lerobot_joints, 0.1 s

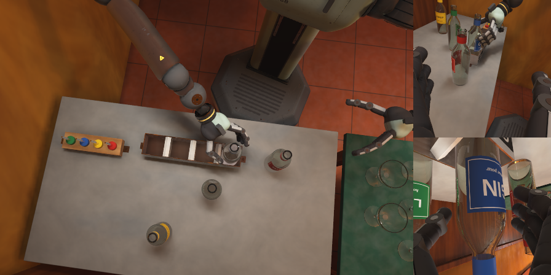R joints 93 47 -116 116 -18 -6 -5, 532 -18 141, 30 69 -66, -91 41 1, 79, tips 0 -50 145, 23 47 147, 0 47 147, -23 47 147. L joints -41 39 55 132 -68 37 139, 343 287 254, 47 -85 -22, -86 -50 9, 126, tips 0 76 145, 23 -74 147, 0 -74 147, -23 -74 147. Torso joints 722. Base. Camera 718 -20 1169, -18 -8 -98, -41 91 0
{"right_j1.pos": 93.0, "right_j2.pos": 46.8, "right_j3.pos": -116.0, "right_j4.pos": 116.2, "right_j5.pos": -18.3, "right_j6.pos": -6.4, "right_j7.pos": -5.3, "right_grip.pos": 62, "right_thumb_x.pos": 0.0, "right_thumb_y.pos": -49.5, "right_thumb_z.pos": 145.2, "right_index_x.pos": 23.0, "right_index_y.pos": 46.6, "right_index_z.pos": 146.7, "right_middle_x.pos": 0.0, "right_middle_y.pos": 46.9, "right_middle_z.pos": 146.6, "right_ring_x.pos": -23.0, "right_ring_y.pos": 47.0, "right_ring_z.pos": 146.6, "left_j1.pos": -41.3, "left_j2.pos": 38.7, "left_j3.pos": 55.2, "left_j4.pos": 132.2, "left_j5.pos": -67.8, "left_j6.pos": 37.4, "left_j7.pos": 139.2, "left_grip.pos": 100, "left_thumb_x.pos": 0.0, "left_thumb_y.pos": 75.7, "left_thumb_z.pos": 144.9, "left_index_x.pos": 23.0, "left_index_y.pos": -74.1, "left_index_z.pos": 146.5, "left_middle_x.pos": 0.0, "left_middle_y.pos": -74.1, "left_middle_z.pos": 146.5, "left_ring_x.pos": -23.0, "left_ring_y.pos": -74.1, "left_ring_z.pos": 146.5, "t1.pos": 722.0, "forward.pos": 0.0, "left.pos": 0.0, "turn_left.pos": 0.0}

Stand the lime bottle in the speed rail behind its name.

{"right_j1.pos": 95.1, "right_j2.pos": 51.6, "right_j3.pos": -115.9, "right_j4.pos": 119.4, "right_j5.pos": -20.2, "right_j6.pos": -4.7, "right_j7.pos": -5.8, "right_grip.pos": 62, "right_thumb_x.pos": 0.0, "right_thumb_y.pos": -49.4, "right_thumb_z.pos": 145.4, "right_index_x.pos": 23.0, "right_index_y.pos": 46.5, "right_index_z.pos": 146.6, "right_middle_x.pos": 0.0, "right_middle_y.pos": 47.0, "right_middle_z.pos": 146.5, "right_ring_x.pos": -23.0, "right_ring_y.pos": 47.7, "right_ring_z.pos": 146.7, "left_j1.pos": -41.4, "left_j2.pos": 38.7, "left_j3.pos": 55.2, "left_j4.pos": 132.2, "left_j5.pos": -67.8, "left_j6.pos": 37.4, "left_j7.pos": 139.2, "left_grip.pos": 100, "left_thumb_x.pos": 0.0, "left_thumb_y.pos": 75.8, "left_thumb_z.pos": 144.9, "left_index_x.pos": 23.0, "left_index_y.pos": -74.1, "left_index_z.pos": 146.5, "left_middle_x.pos": 0.0, "left_middle_y.pos": -74.1, "left_middle_z.pos": 146.5, "left_ring_x.pos": -23.0, "left_ring_y.pos": -74.1, "left_ring_z.pos": 146.5, "t1.pos": 722.1, "forward.pos": 0.0, "left.pos": -0.1, "turn_left.pos": 0.0}
